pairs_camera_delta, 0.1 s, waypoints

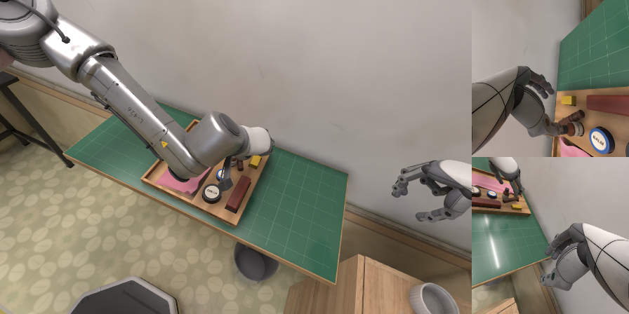R 363 95 438, -9 62 78, -27 -77 57, 39, tips 14 23 134, 26 78 136, 7 79 135, -11 43 71. L 34 -11 593, -18 14 97, -96 20 -21, 62, tips 12 -12 134, 26 -90 135, 7 -90 135, -11 -43 71. Base. Camera 574, 9 -62 -78

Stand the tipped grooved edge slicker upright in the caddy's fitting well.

R: position x=+0 y=+0 z=+0 rotation rx=+0.0 ry=+0.2 rz=-0.3 grip=-1 thumb thumb_x=+0 thumb_y=-1 thumb_z=+0 index index_x=+0 index_y=+0 index_z=+0 middle middle_x=+0 middle_y=+0 middle_z=+1 ring ring_x=+0 ring_y=+0 ring_z=+0 | L: position x=-2 y=+2 z=-2 rotation rx=+2.5 ry=+0.1 rz=+4.2 grip=+1 thumb thumb_x=+0 thumb_y=+0 thumb_z=+0 index index_x=+0 index_y=+0 index_z=+0 middle middle_x=+0 middle_y=+0 middle_z=+0 ring ring_x=+0 ring_y=+0 ring_z=+0 | base forward=+0 left=+0 turn_left=+0.0
